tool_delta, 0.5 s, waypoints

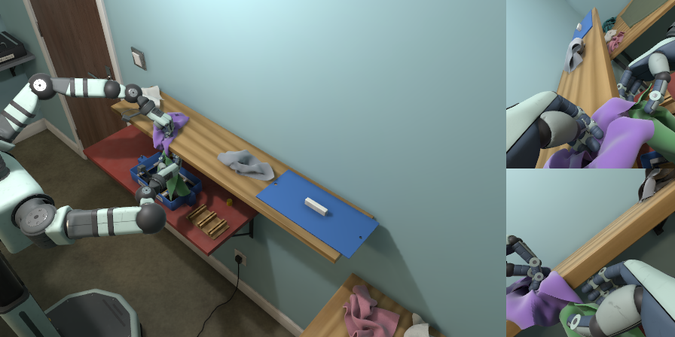R -311 1026 1150, -25 1 97, 97 0 25, 30, tips 12 18 105, 18 60 105, 3 60 106, -10 60 102. L -320 978 1210, 14 99 -3, -93 14 32, 0, tips 9 -60 95, 16 -38 99, 5 -30 99, -9 -34 99. Base. Camera 2116, 1 69 73, 100 -1 0

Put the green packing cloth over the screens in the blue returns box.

R495504480500500500501t500500500i500500500m500500500r500500500 L497507522497502499501t508491493i500507498m500499501r500499501
